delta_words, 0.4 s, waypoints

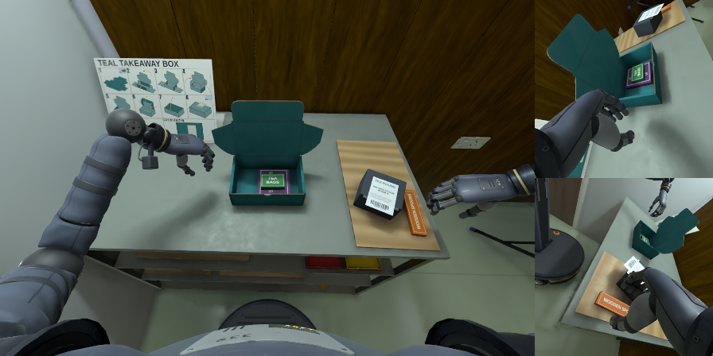R 478 516 263, -1 100 0, -98 -1 20, 58, tips 15 10 125, 21 83 125, 4 84 125, -12 84 122, -27 85 109. L -200 504 397, 0 100 0, -88 0 -47, 30, tips 15 -24 124, 21 -69 126, 4 -69 125, -12 -69 121, -27 -71 109. Base. Head 0 54. Camera 1437, 0 81 59, 100 0 0

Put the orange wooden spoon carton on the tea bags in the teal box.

R left 5 down 30 away 5 ccw 2 close 6t500503500i500498500m500499500r500500500l500499500 L right 0 open 1t500500500i500499500m500500500r500500500l500501500
